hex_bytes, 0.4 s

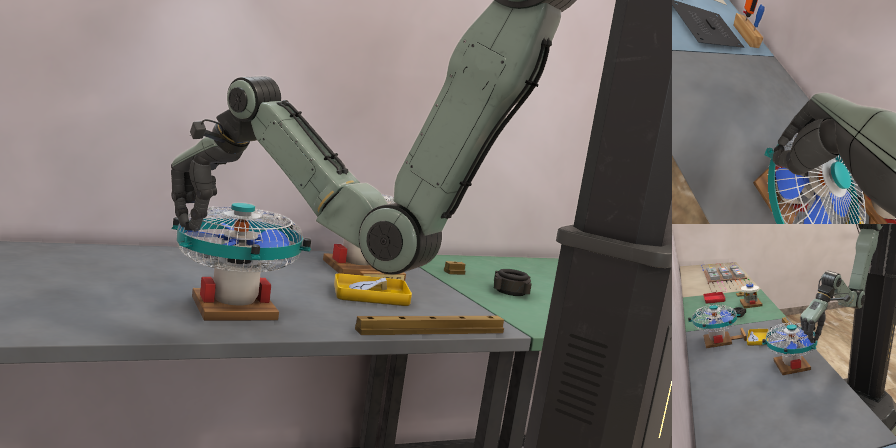R -231 275 1271, 0 100 0, -70 0 71, 2, tips 19 41 149, 21 71 150, 8 54 78, -14 51 69. Base. Camera 466, 2 20 98, 99 -12 0

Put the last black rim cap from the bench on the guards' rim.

82C80B88D7E080C7F8FFF800800800800800800800800800800800800800800800
